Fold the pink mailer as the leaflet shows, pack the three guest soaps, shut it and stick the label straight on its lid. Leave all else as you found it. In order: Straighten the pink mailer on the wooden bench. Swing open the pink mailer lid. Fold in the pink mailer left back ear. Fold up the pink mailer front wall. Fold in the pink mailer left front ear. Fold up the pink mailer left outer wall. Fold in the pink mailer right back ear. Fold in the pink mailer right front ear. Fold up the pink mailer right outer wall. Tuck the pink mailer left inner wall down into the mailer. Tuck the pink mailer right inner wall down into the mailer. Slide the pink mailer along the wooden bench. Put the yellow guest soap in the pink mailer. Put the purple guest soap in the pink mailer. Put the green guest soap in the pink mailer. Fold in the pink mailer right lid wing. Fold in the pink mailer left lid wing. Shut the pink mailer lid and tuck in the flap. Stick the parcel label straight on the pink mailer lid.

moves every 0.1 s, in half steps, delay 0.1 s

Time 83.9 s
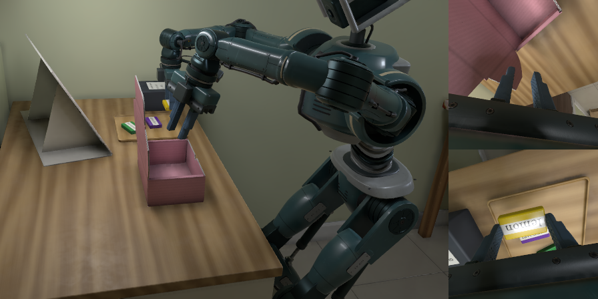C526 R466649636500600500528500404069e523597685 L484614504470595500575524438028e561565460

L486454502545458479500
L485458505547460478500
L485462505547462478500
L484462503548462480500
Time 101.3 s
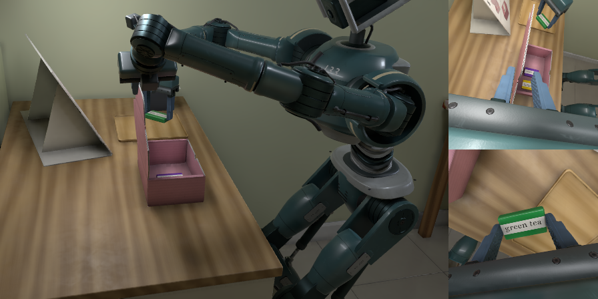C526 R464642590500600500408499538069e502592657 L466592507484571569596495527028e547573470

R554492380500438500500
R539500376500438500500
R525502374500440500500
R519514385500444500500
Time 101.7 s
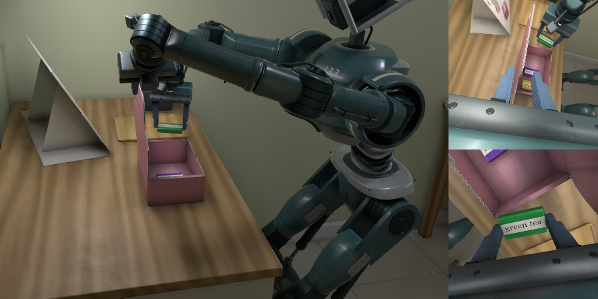C526 R475640565500600501400500495069e497591640 L466592507484571569596495527028e547574470

R502536420498462501500
R487560458498482501500
R485572487
R492572497
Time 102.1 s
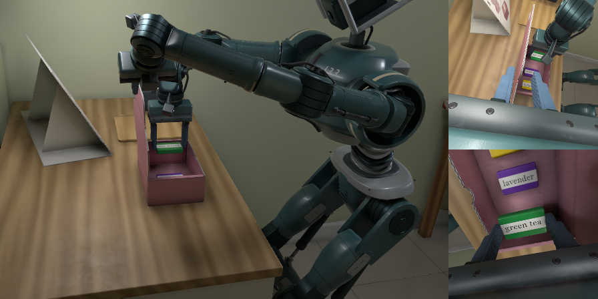C526 R475649550500600500404500472069e495594624 L466592507484571568596495527028e547574470

R497568499
R500560500500500500510
R500536500500500500509
R500514500
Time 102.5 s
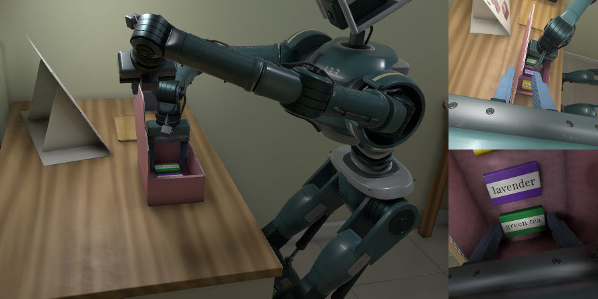C526 R474662550500600500404500472078e495601623 L466592507484571569596495527028e547574470

hold
R500494500
R500466500
R501432502
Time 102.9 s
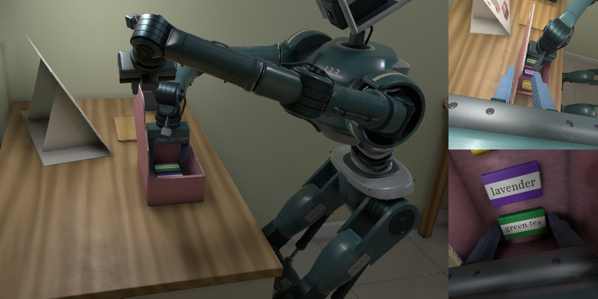C526 R474662550500600500404500472078e495602623 L466592507484571569596495527028e547574470

R506408513
R511398524499500498460
R508400536494500496460
R500410542488500497460
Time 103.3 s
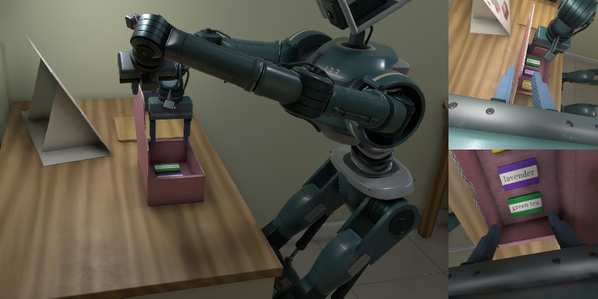C526 R475646552500600500404500472078e495594626 L466592507484571569596495527028e547574470

R492428539485500496460
R488444532487500495467
R484454527487500495500
R478456528487500495500
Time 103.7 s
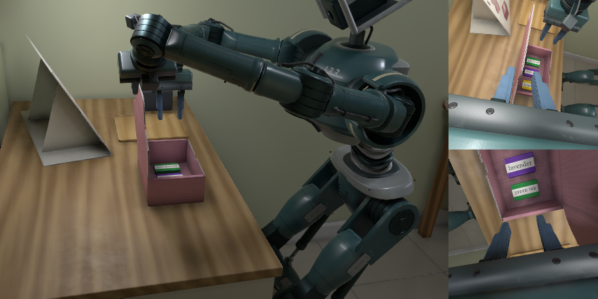C526 R474629561503599489404500472038e496589637 L466592507484571569596495527028e547574470

R463448535484500494500
R448440540481500493500
R427440538479502492500
R414450529481502491500
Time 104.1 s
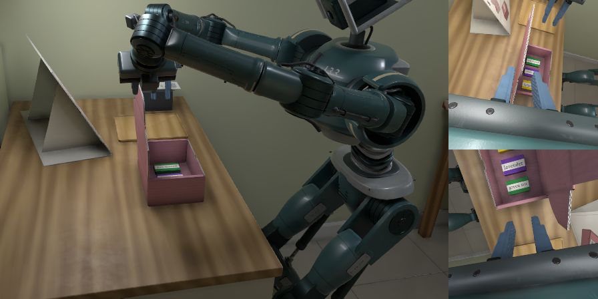C526 R465617568507597477404500472027e498587643 L466592507484571569596495527028e547574470

R416476504487502491500
R431498484492502493500
R458508482
R483506492
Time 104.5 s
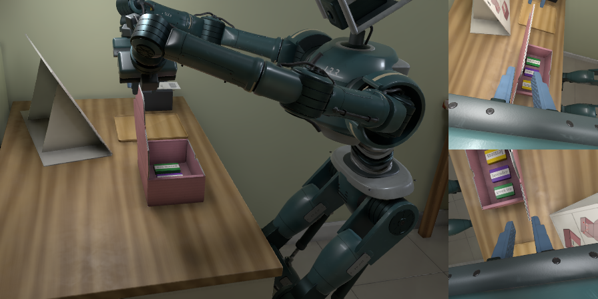C526 R449613569513594467404504473027e497586636 L466592507484571569596495527028e547574470

hold
hold
hold
hold
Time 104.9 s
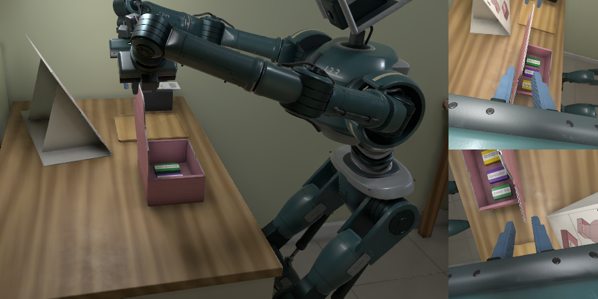C526 R449613569512594468404504473027e496585633 L466592507484571569596495527028e547574470

R503522492500498500491 L496514515500500500491
R504542485 L492530530
R505552482 L490542540
R506548484500498500482 L492542539501500502500
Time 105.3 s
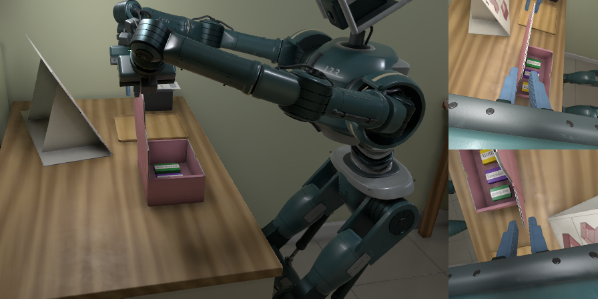C526 R449619567513594468404504473018e496588633 L465596511484571568596495527019e546575470

R504530489 L492540539e497510495
L492536535501500502481
L495522522500500500500
L499508507
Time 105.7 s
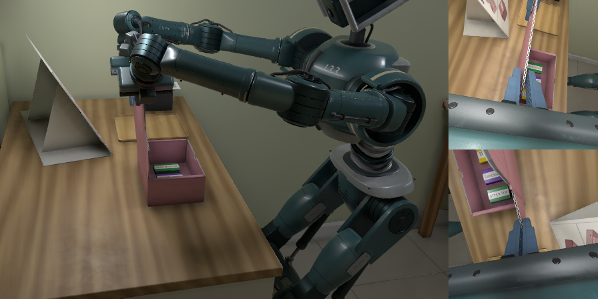C526 R450624565513594468404504472002e496590633 L463604519484571569596496527006e546577469

hold
L500500500499500503500
L507500501492500521500
L514502502487500544500
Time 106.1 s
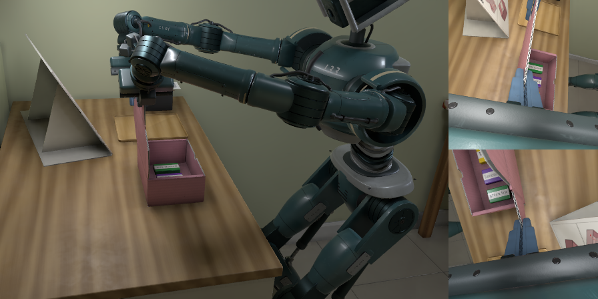C526 R450624565513594468404504472002e496590633 L463604519482571568596498527002e546578469

L521506503480498562500
L522510505478500572500
L520514506478500572500
L517516503479500565500e564506457
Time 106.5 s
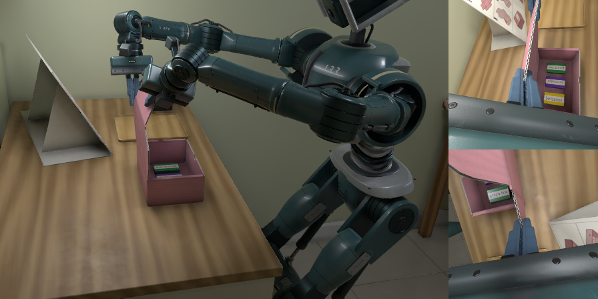C526 R450624565512594468404503472002e496590634 L468606520451564559587544525002e559578455

L514516502484500556500e550502470
L509514500487500548500e538490482
L507514501487500544500
L507514501489500538500e521504488
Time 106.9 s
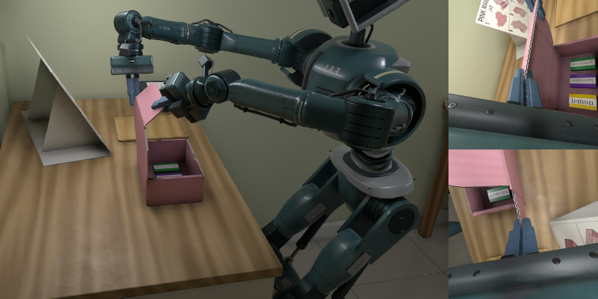C526 R450624565512594468404503472002e496590634 L471608521429546553563576518002e570578449

L505514502489500534500e512542483
L505514502490500531500
L503514501490500531500
L502514499491500533500
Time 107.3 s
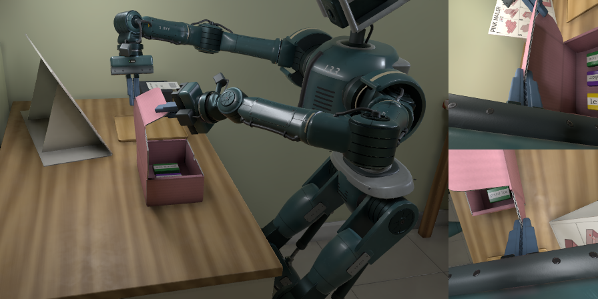C526 R450624565512594468404503472002e496590634 L472610522419531550541590511002e573585446

L502514499492500535500
L500516500490500536500
L501514502490500536500e511610510
L499514503489500534500e514622520
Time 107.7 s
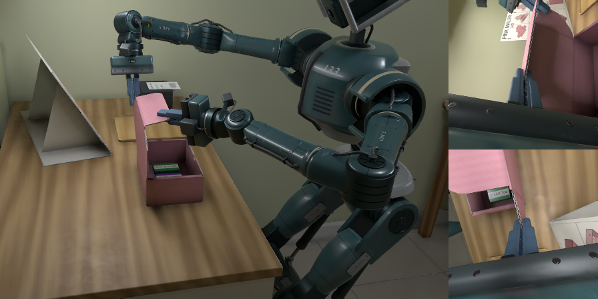C526 R450624565512594468404503472002e496590634 L473613522414513549517598505002e576604444

L498514501491500533500e517626532
L497514499491500533500e519616540
L497512499491500533500e519602542
L496514500489500538500e519598551
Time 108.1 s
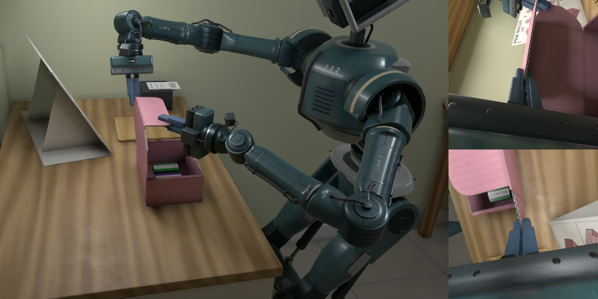C526 R450624565512594468404503472002e496590634 L473615522413495549493600498002e579628449

L496518500486500551500
L493520499484500556500
L493520499484500556520
L494508501493498528500
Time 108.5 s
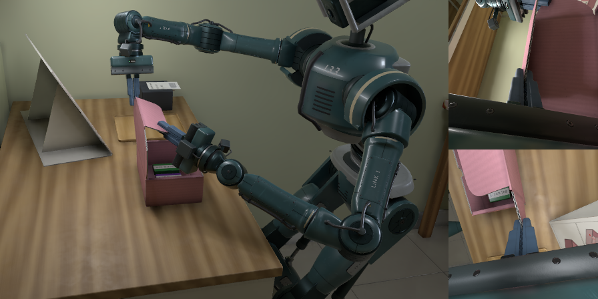C526 R450624565512594469404503472002e496590634 L472618522418473551464593490002e583646460

L497498499506498484500
L502484499516498449500
L504478500520500429500e491464471
L504474503522502419500e473462480
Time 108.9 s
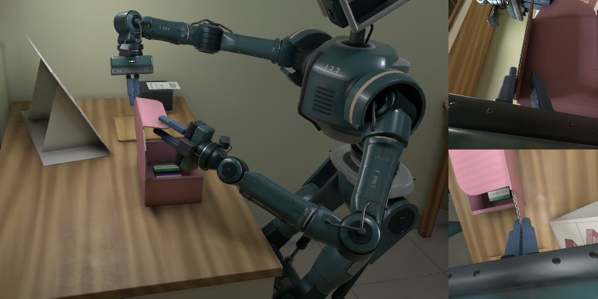C526 R450624565512594469404503472002e496590633 L472617522417475550467594491022e583646460

L504474503524504414500e451448481
L505472478525500416500
L510476445522498419500
R500500500499500498500 L516482420516498435500
